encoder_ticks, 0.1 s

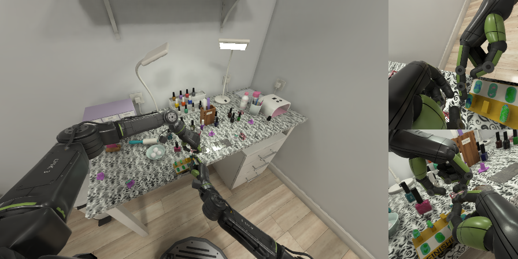R joints 12 16 -59 107 -35 -45 120, 435 81 771, 39 77 -50, 92 -37 15, 0, tips 33 78 95, 29 110 121, 5 40 64, -10 37 59, -22 37 55. L joints 77 30 -91 74 114 -59 -69, 512 72 798, 5 -1 -100, 18 98 0, 5, tips 17 -33 106, 18 -62 108, 6 -43 74, -10 -40 66, -21 -39 60. Torso joints 358. Base. Head 7 42. Camera 105 11 1333, 73 9 -68, 12 -99 0
2182,2233,1381,3266,1653,1534,3415,0,33,78,95,29,110,121,5,40,64,-10,37,59,-22,37,55,2924,2394,1010,2895,3350,1379,1267,5,17,-33,106,18,-62,108,6,-43,74,-10,-40,66,-21,-39,60,358,0,0,2048,2126,2530

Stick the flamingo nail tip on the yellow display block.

2173,2262,1387,3313,1672,1520,3401,0,33,78,95,29,110,122,5,40,64,-10,37,59,-22,37,55,2924,2394,1010,2896,3349,1379,1267,5,17,-33,106,18,-62,108,6,-44,74,-10,-40,66,-21,-39,60,358,0,0,2048,2125,2529
